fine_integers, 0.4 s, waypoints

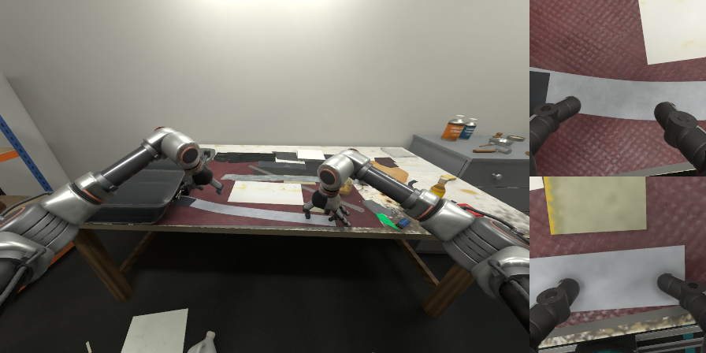R 650 -182 739, 26 -3 -97, -12 -99 -1, 64, tips 0 -41 145, 23 101 131, 0 40 146, -23 98 134. L 700 239 818, 48 -4 -88, -22 -97 -7, 61, tips 0 40 145, 23 -102 129, 0 -38 147, -23 -102 130. Base. Camera 139 4 1195, 87 3 -49, 4 -100 0
65012,-18220,73886,30991,-1889,4092,6416,0,-4144,14515,2303,10060,13100,0,4042,14568,-2303,9757,13354,69972,23945,81768,-30064,3681,-7726,6088,0,4012,14493,2303,-10235,12898,0,-3846,14665,-2303,-10191,12987,0,0,0

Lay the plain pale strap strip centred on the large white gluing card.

65100,-17940,72980,30970,-1885,4044,4913,0,-3644,14511,2303,10260,12900,0,2959,14662,-2303,10217,12888,70065,23942,81639,-30070,3683,-7696,6183,0,4055,14496,2303,-10274,12866,0,-3948,14620,-2303,-10229,12990,1,-3,1
